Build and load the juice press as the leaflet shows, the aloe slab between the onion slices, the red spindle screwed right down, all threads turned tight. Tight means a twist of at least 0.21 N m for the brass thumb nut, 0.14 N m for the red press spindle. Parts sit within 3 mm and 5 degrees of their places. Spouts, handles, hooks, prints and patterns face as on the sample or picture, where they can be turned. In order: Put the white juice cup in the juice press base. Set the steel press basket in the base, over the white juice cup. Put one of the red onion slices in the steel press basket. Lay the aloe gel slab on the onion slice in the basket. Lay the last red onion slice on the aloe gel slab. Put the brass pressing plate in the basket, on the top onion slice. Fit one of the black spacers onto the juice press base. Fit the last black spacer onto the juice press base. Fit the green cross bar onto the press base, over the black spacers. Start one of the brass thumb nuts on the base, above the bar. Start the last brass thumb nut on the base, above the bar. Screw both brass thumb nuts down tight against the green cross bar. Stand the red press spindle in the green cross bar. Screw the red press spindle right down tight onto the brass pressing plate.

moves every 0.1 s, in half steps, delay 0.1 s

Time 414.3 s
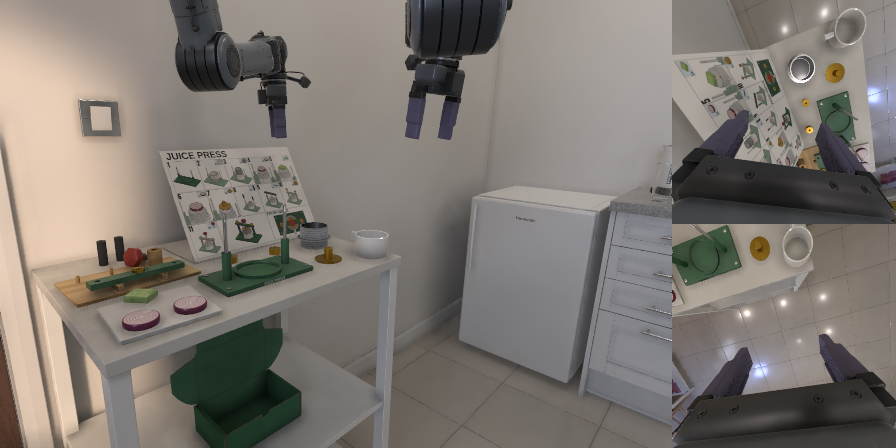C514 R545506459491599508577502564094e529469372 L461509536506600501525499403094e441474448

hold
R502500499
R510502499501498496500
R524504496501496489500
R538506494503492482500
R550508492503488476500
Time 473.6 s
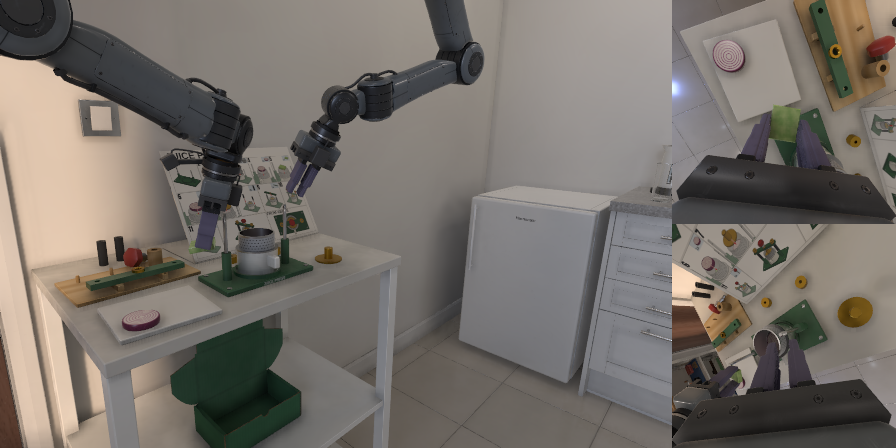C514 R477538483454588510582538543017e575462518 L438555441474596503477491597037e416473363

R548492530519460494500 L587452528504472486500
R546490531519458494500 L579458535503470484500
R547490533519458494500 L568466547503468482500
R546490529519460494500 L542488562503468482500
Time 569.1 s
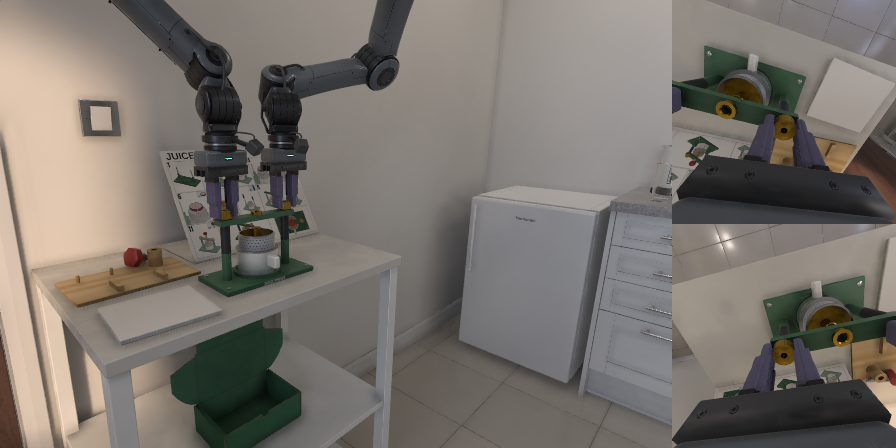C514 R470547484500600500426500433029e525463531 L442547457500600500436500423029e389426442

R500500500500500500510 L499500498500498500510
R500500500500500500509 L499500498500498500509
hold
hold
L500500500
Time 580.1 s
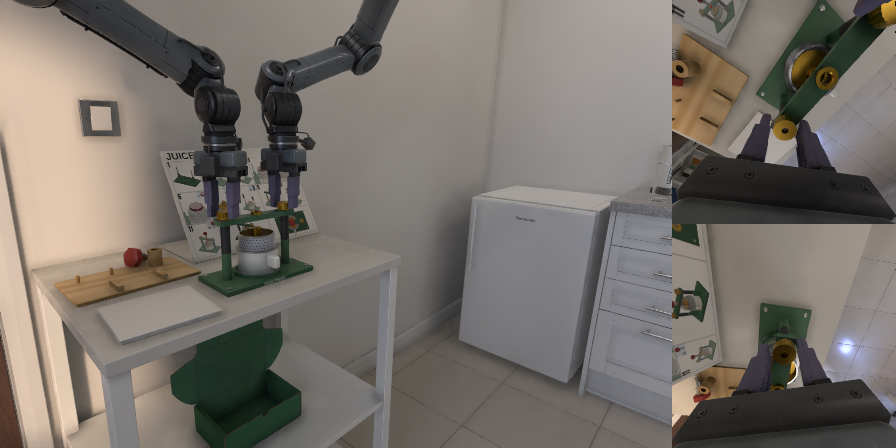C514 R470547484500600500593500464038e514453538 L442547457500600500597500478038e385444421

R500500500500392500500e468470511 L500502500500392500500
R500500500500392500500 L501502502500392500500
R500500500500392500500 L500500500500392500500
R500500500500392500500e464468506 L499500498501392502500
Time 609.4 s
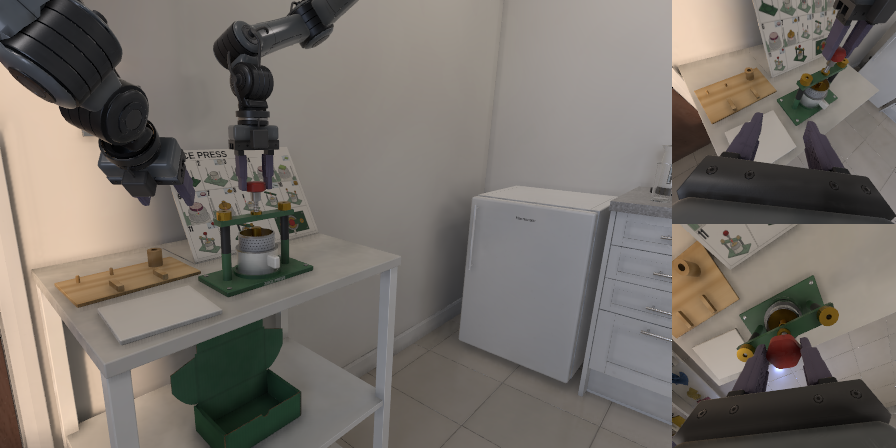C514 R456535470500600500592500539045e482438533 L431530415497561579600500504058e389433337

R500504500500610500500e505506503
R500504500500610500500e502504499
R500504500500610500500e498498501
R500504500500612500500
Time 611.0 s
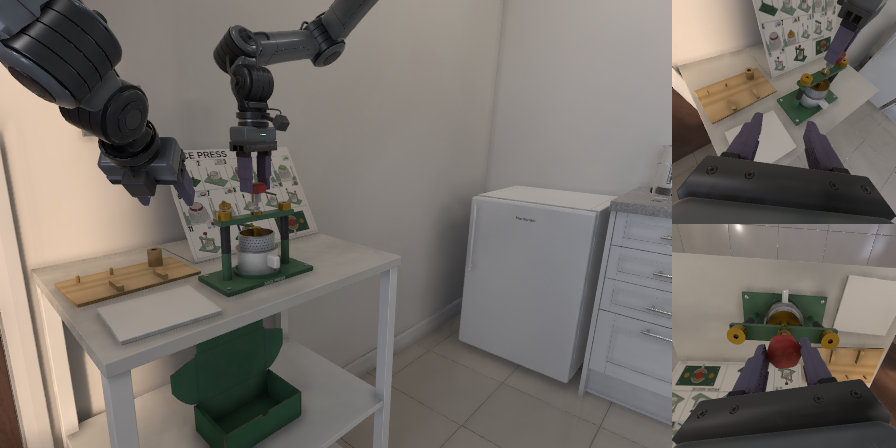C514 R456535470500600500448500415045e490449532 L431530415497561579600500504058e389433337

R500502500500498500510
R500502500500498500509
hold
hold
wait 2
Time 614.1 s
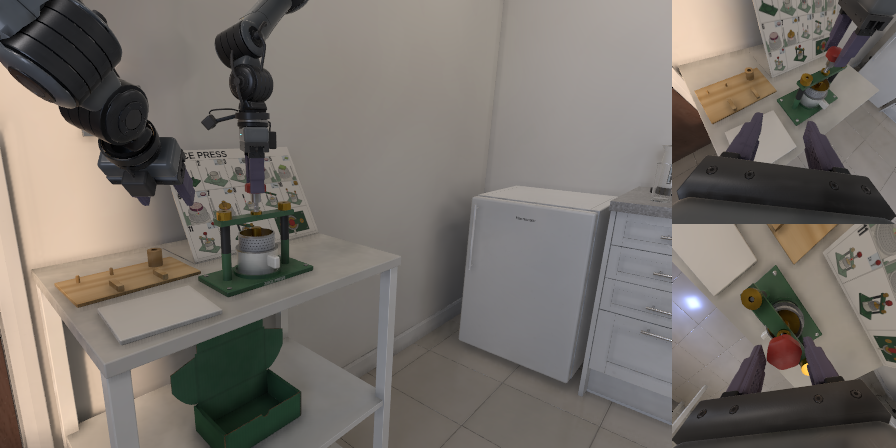C514 R456535470500600500459500591054e469420526 L431530415496561579600500504058e389433336

R500500500500390500500e500500500
R500500500500390500500e500500500
R500500500500392500500e501498504
R500500500500392500500e497494499
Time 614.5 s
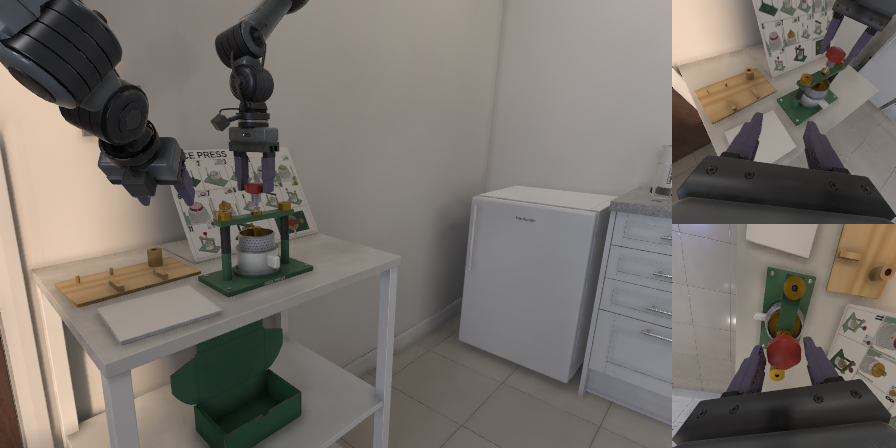C514 R456536470500600500405500531054e469419526 L431530415497561579600500504058e389433336

R500500500500392500500e501498504
R500500500500392500500
R500500500500402500500e488480489
R497500499500414500500
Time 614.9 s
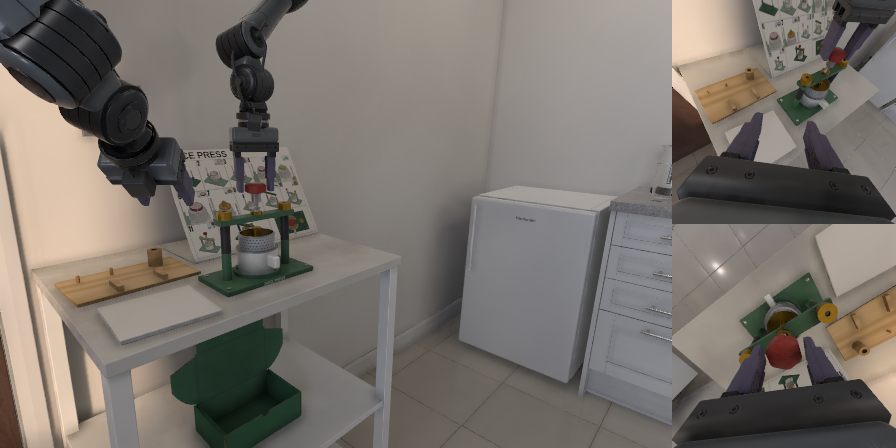C514 R456536470500600500412500452054e468418526 L431530415497561579600500504058e389433337

R500500500500434500500
R501500502500454500500
R500500500500476500500
hold
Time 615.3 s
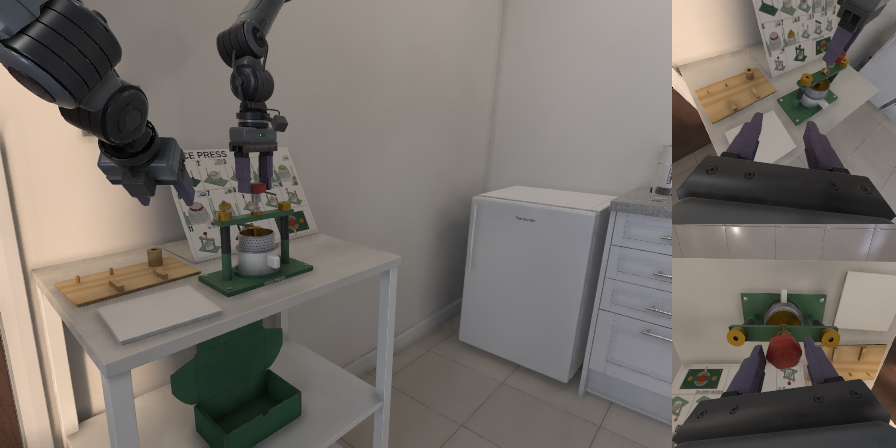C514 R456536470499600500447500415054e466414523 L431530415497561579600500504058e389433337

hold
R501500502500500500500
hold
hold
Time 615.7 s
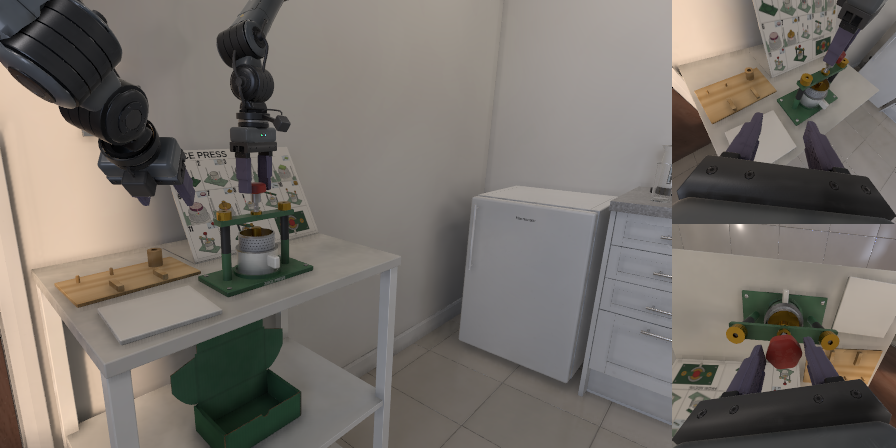C514 R456536470499600500450500413054e466414523 L431530415497561579600500504058e389433337

R500500500500500500460
R500500500500500500460
R500500500500500500460
R500500500500500500460
R500500500500500500490
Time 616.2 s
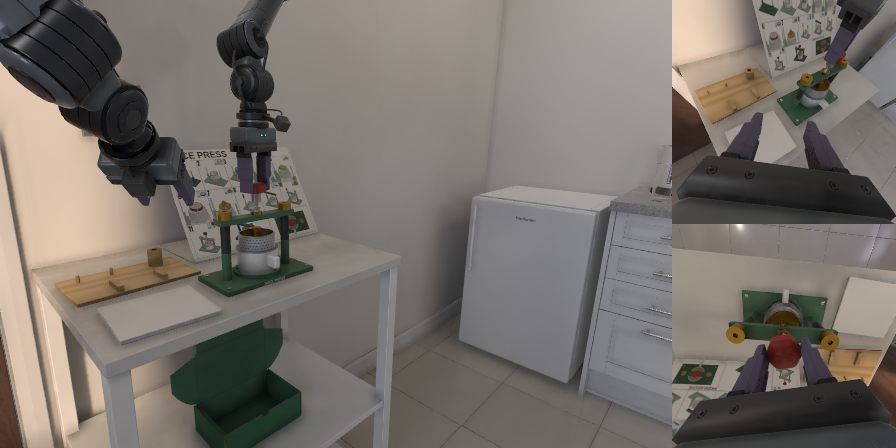C514 R456536470499600500450500413045e466414523 L431530415496561579600500504058e389433337

R500500500500500500490
R500500500500504500490
R500500500500518500500
R500500500500536500500
R500500500500558500500
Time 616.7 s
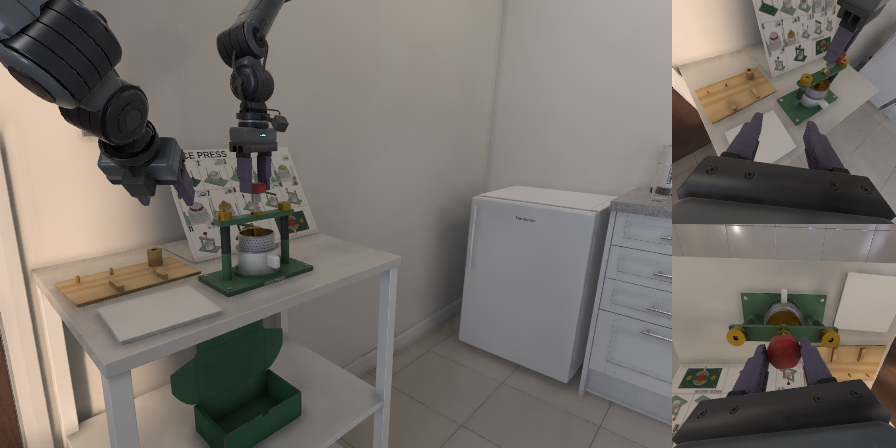C514 R456536470499600500442500418045e466414523 L431530415497561579600500504058e389433337

R500500500500576500500
R500500500500592500500
R500500500500602500500
R500500500500608500500
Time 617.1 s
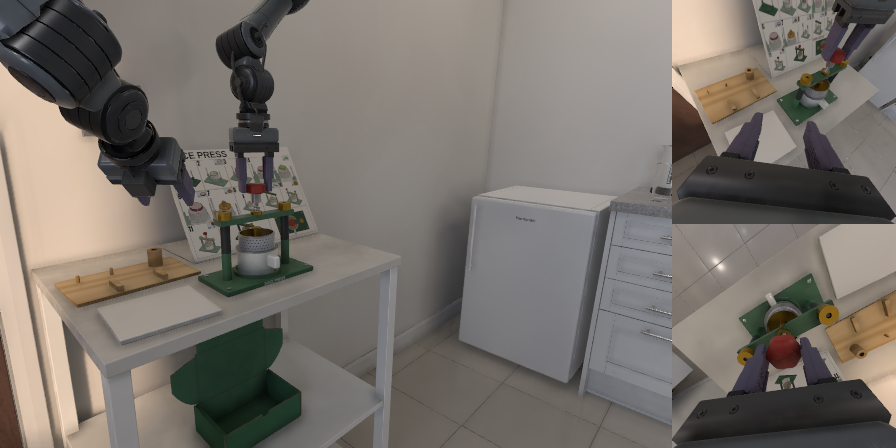C514 R456536470500600501406500466045e469420527 L431530415497561579600500504058e389433337

R500500500498610501500
R500500500498608501500e524532515
R499500498500608500500
R499500498500610500500
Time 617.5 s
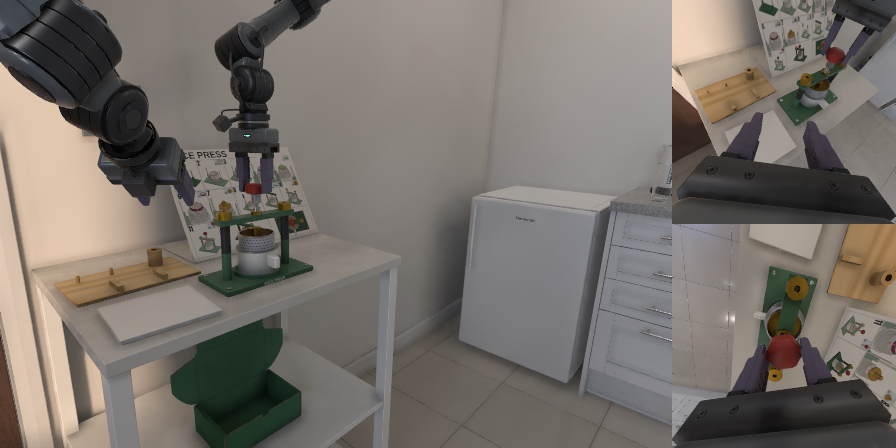C514 R456536470500600501411500546045e475428530 L431530415497561579600500504058e389433337

R499500498498610501500
R500500500498608501500
R498500501500608500500
R498500501500610500500
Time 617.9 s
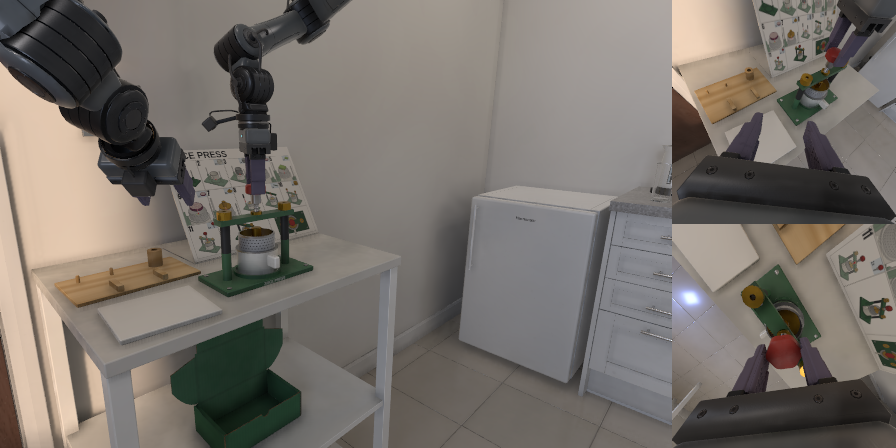C514 R456536470500600500474500596045e480436532 L431530415497561579600500504058e389433337

R498500501500610500500e520528502
R498500501500608500500e504506501
R498500501500608500500e503502501
R498500501500608500500e498496501
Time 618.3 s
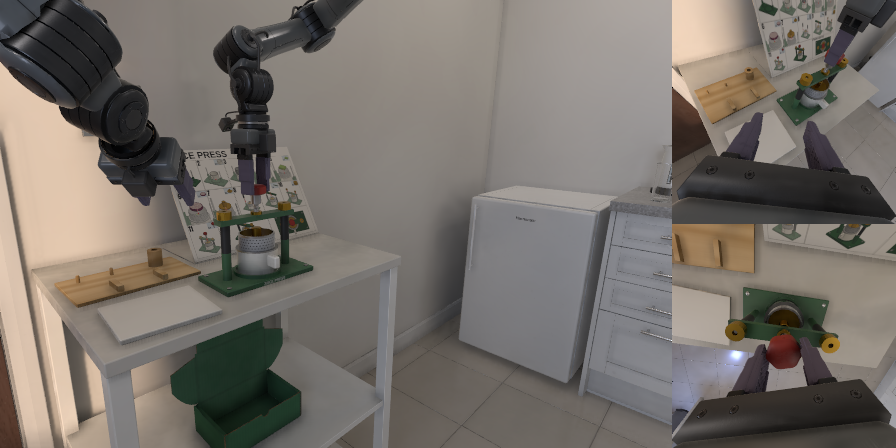C514 R456536470501600500553500585045e484441532 L431530415497561579600500504058e389433337

R498500501501610502500e503502501
R498500501501610502500e498498501
R498500501500610500500e503502501
R498500501500608500500e503502501
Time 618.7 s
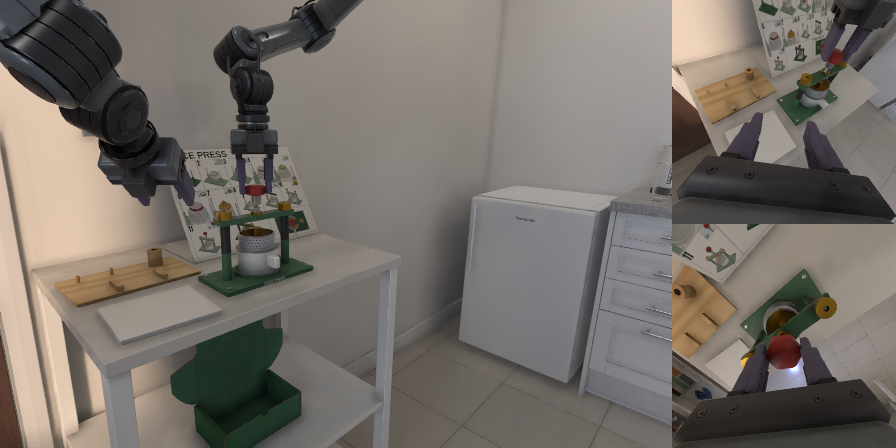C514 R456537470500600500598500518045e484441532 L431530415497561579600500504058e389433337

R501500502501608502500e503502501
R501502502500608500500e501500502
R501502502500608500500e503502501
R500502500500610500500e500500500
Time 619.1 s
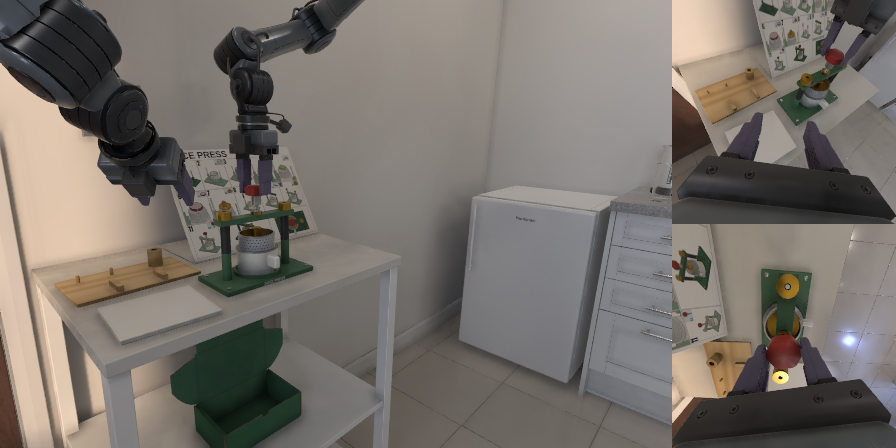C514 R456537470500600500581500441045e484441533 L431530415497561579600500504058e389433336

R500502500500610500500e502502499
R500502500500610500500e506508500
R500502500500608500500e502502499
R500502500500598500500
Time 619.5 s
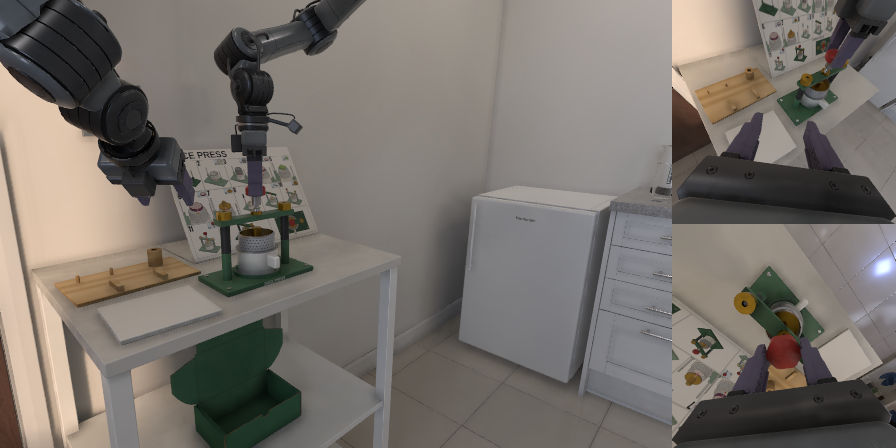C514 R456537470500600500511500401045e485442532 L431530415496561579600500504058e389433337

R500500500500584500500
R500500500500566500500e511516501
R500500500500548500500
R500500500500526500500e510514499
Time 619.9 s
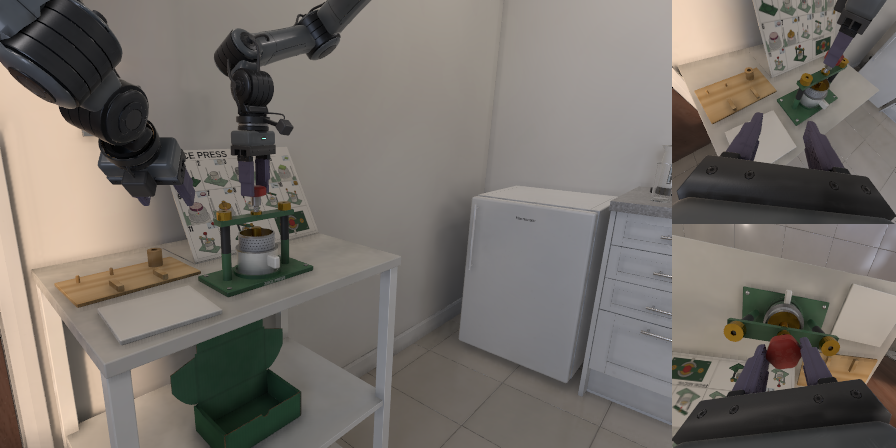C514 R456537470500600500455500411045e487445532 L431530415497561579600500504058e389433337

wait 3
R500500500500500500510
R500500500500500500509
hold
hold
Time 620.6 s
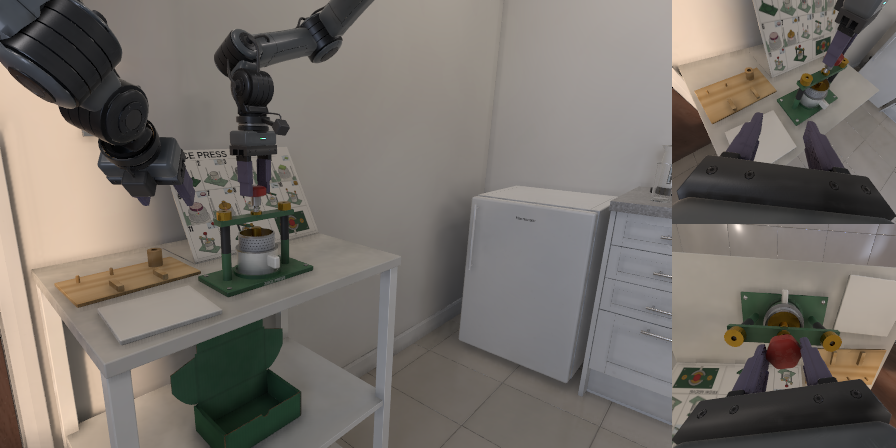C514 R456537470500600500448500415045e488447532 L431530415497561579600500504058e389433337

hold
hold
R500500500500490500500
R500500500500474500500
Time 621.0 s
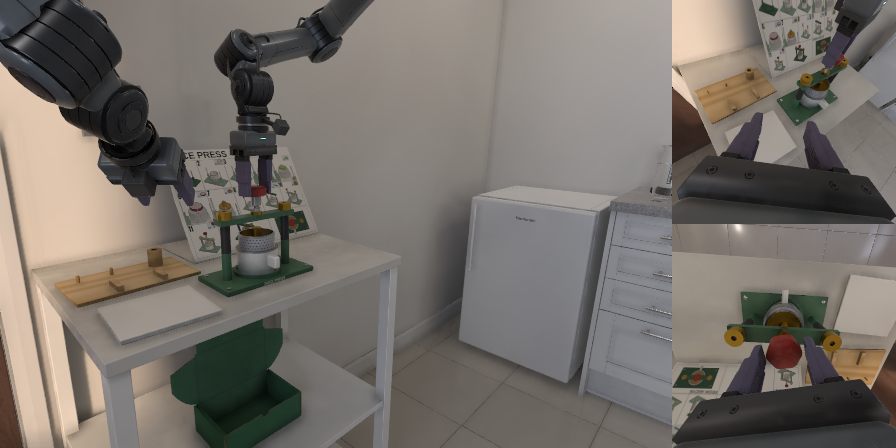C514 R456537470500600500448500415054e488447532 L431530415497561579600500504058e389433337

R500500500500452500500
R500500500500432500500
R500500500500416500500e482476502
R500500500500402500500
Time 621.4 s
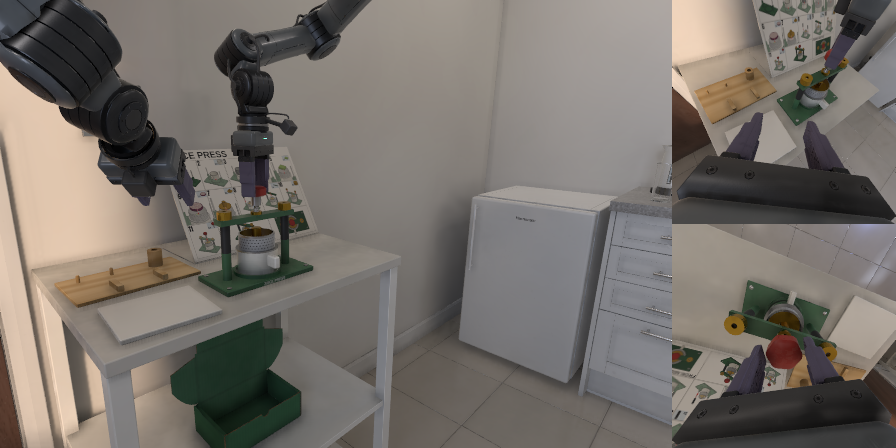C514 R456537470500600500480500402054e487444532 L431530415497561579600500504058e389433337

R500498500500394500500
R500500500500392500500e476466497
R500500500500390500500
R500500500500390500500
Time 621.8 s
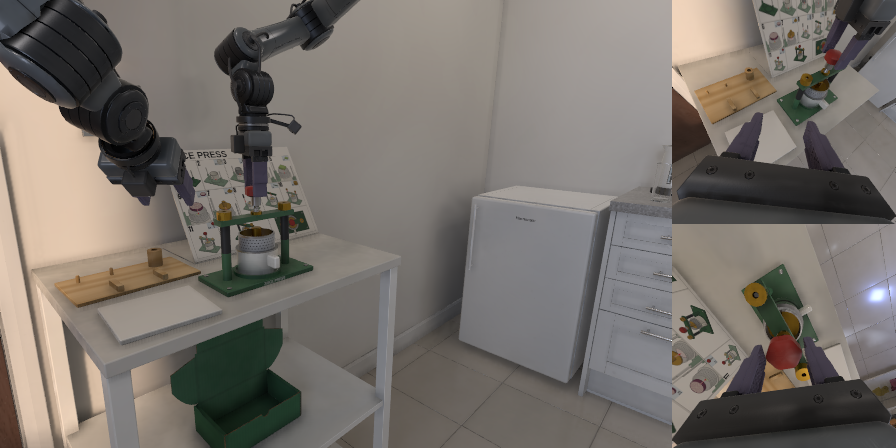C514 R456537470500600500554500416054e482438532 L431530415497561579600500504058e388433336

R501500497500392500500e474464492
R500500500500392500500
R498498501500392500500
R500500500500392500500e475464487
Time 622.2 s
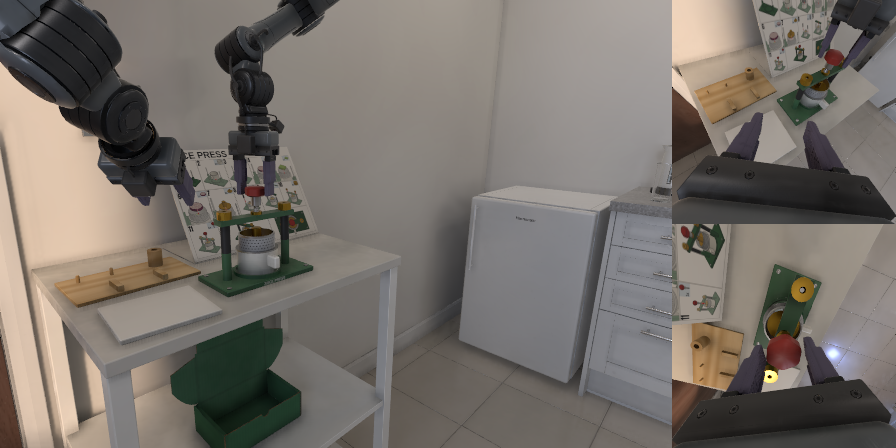C514 R456537470500600500599500483054e476430530 L431530415496561579600500504058e389433337

R500500500500392500500
R501500502500390500500
R501500502500390500500e489484491
R500500500500392500500e494492496
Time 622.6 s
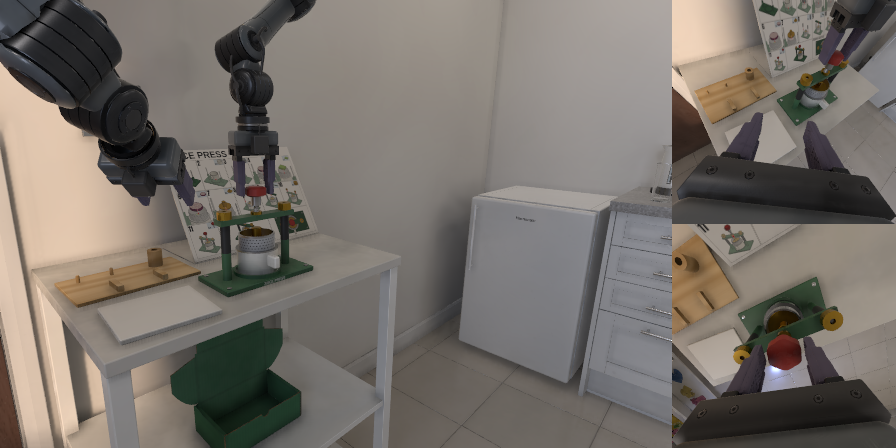C514 R456537470500600500579500561054e471423527 L431530415496561579600500504058e389433337

R501500497500392500500e497496497
R500500500500390500500e500500500
R500500500500392500500e504504505
R500500500500392500500e501500502
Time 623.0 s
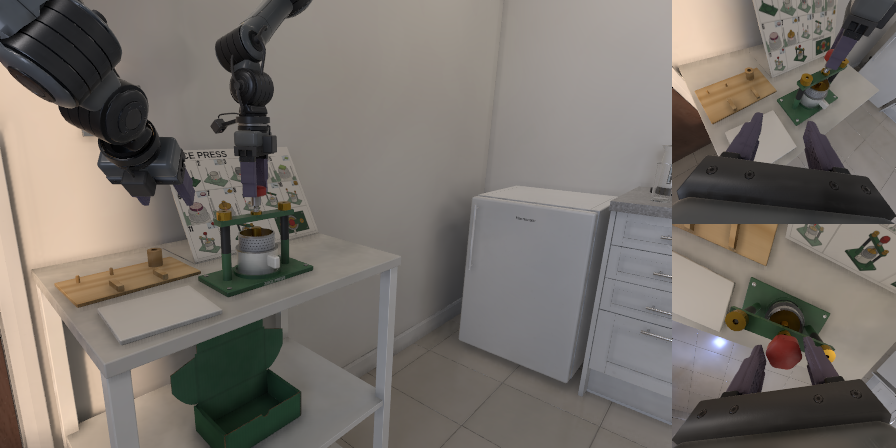C514 R456537470500600500509500600054e470422527 L431530415496561579600500504058e389433337

R500500500500390500500e503504501
R500500500500390500500e500500500
R500500500500392500500e501500502
R500500500500392500500e500500500
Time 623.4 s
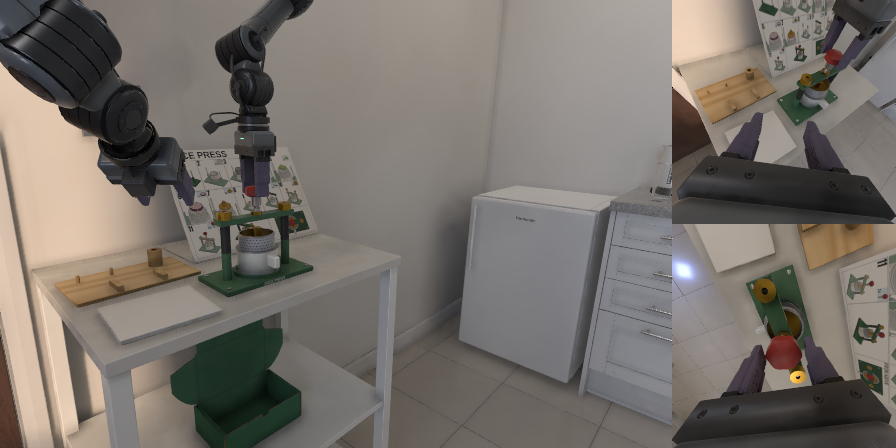C514 R456537470500600500433500574054e470422527 L431530415497561579600500504058e389433337

R500500500500392500500e497494499
R500500500500390500500e501498502
R500500500500390500500e497494499
R500500500500390500500
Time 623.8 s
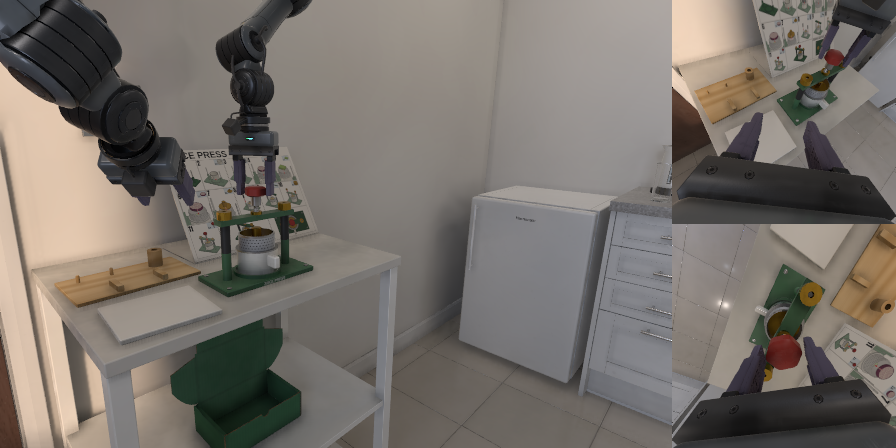C514 R456537470500600500400500502054e470422527 L431530415496561579600500504058e389433337

R500498500500398500500
R500500500500408500500
R500500500500424500500
R498500501500442500500
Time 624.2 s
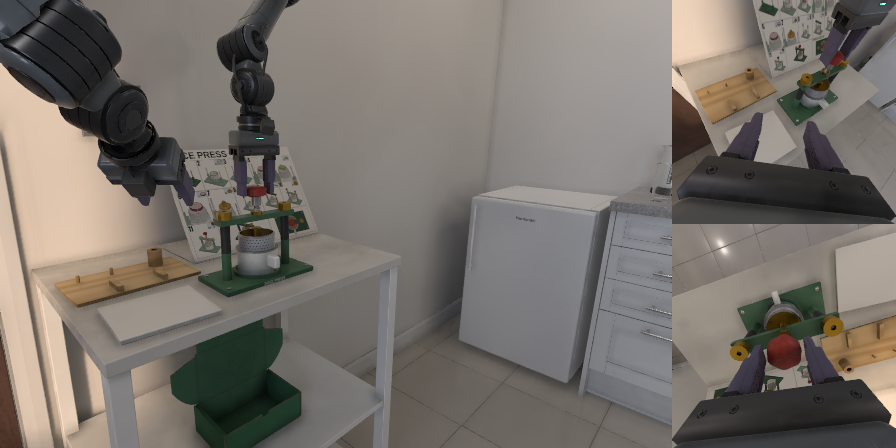C514 R456537470499600500427500432054e466416523 L431530415496561579600500504058e388433337

R500500500500464500500
hold
R500500500500498500500
hold
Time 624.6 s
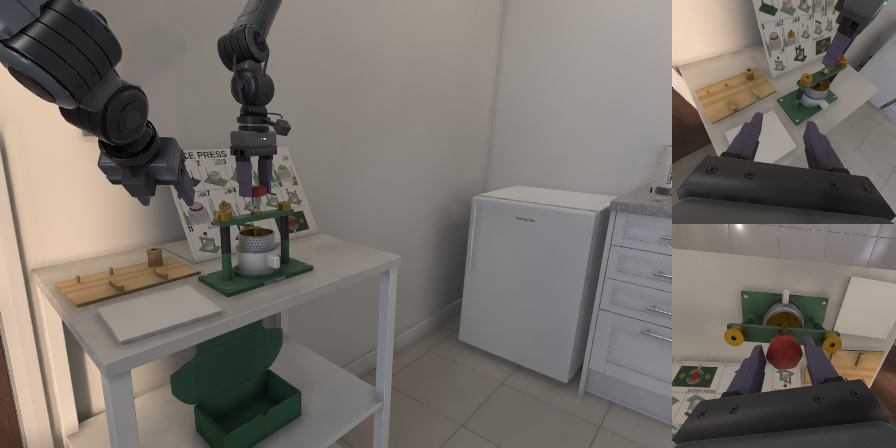C514 R456537470499600500450500413054e464413521 L431530415497561579600500504058e388433337

hold
R500500500500500500460
R500500500500500500460
R500500500500500500460
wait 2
R500500500500500500460
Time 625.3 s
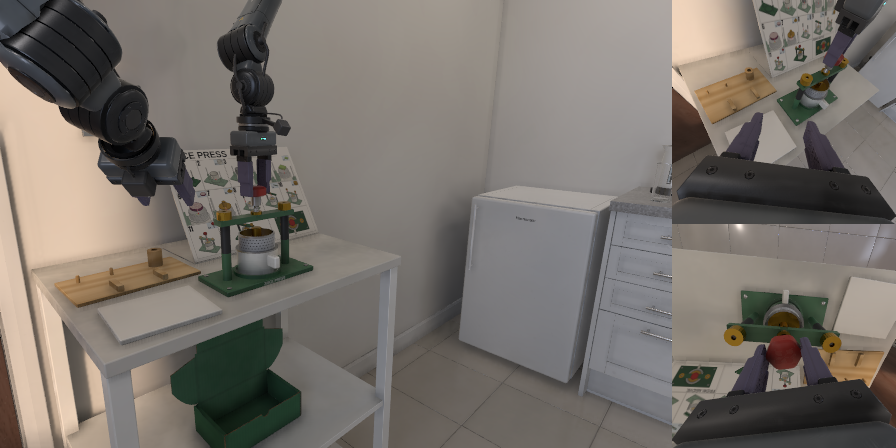C514 R456537470499600500450499413045e464413521 L431530415497561579600500504058e388433337

R500500500500500500490
R500500500500500500490
R500500500500510500490
R500500500500526500500
R500500500500546500500
